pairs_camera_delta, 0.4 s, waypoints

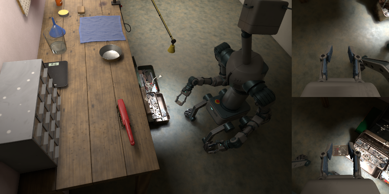R 284 48 1733, -51 83 22, -76 -56 34, 45. L 524 424 1646, -69 38 62, 11 -79 60, 46. Base. Camera 1837, 6 -59 -80

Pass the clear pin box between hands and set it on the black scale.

R: position x=+0 y=+0 z=+1 rotation rx=-0.1 ry=+0.0 rz=-0.1 grip=-4 | L: position x=+0 y=+0 z=+0 rotation rx=-0.2 ry=-0.1 rz=-0.1 | base forward=-10 left=+49 turn_left=+2.3
